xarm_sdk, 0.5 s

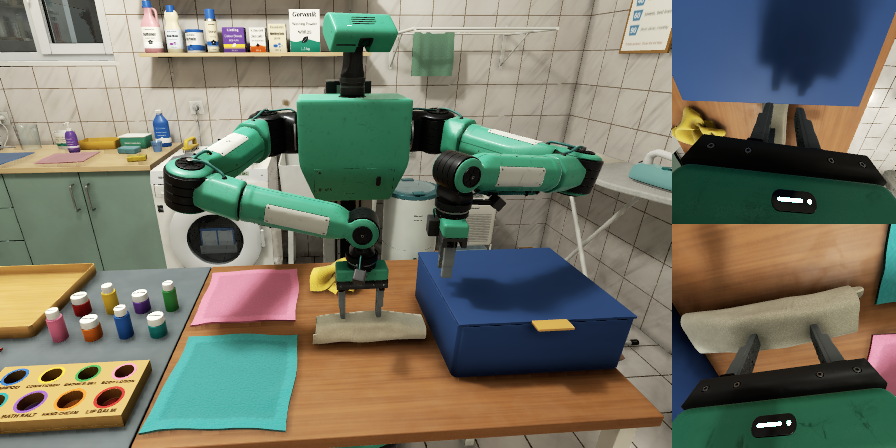R 512 -18 858, 0 0 -100, 2 -100 0, 70. L 541 155 983, -2 -1 -100, 99 -13 -2, 30. Base. Camera 1260 -113 1391, -92 5 -39, 6 100 0
right.set_servo_cartesian([512.1, -18.3, 857.9, -180.0, 0.1, 0.9])
right.set_gripper_position(541)
left.set_servo_cartesian([541.4, 154.6, 983.1, -179.1, 0.4, 82.3])
left.set_gripper_position(231)
base.move(0.0, 0.0, 0.0)

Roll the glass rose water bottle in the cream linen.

right.set_servo_cartesian([501.4, -18.8, 852.0, -179.9, 0.3, 0.9])
left.set_servo_cartesian([541.8, 154.6, 983.3, -179.1, 0.5, 82.3])
base.move(0.0, -0.1, 0.0)
